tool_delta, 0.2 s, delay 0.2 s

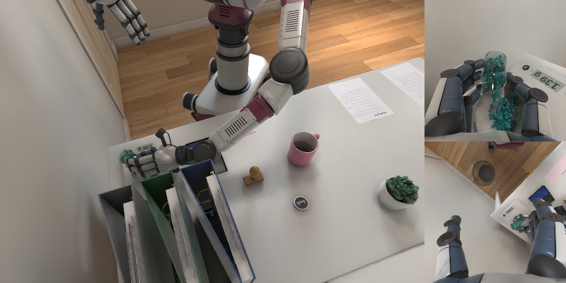R -288 380 661, 0 100 0, 89 0 -45, 126, tips 0 -75 145, 23 74 147, 0 74 147, -23 74 147. L -281 650 386, -98 21 4, 14 48 87, 36, tips 0 25 144, 23 -25 147, 0 -28 147, -23 -7 144. Camera 729, -5 82 57, 100 6 0

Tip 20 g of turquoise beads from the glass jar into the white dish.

R501502499500500500500 L503501504500500500485t500479492i500514496m500514497r500505498
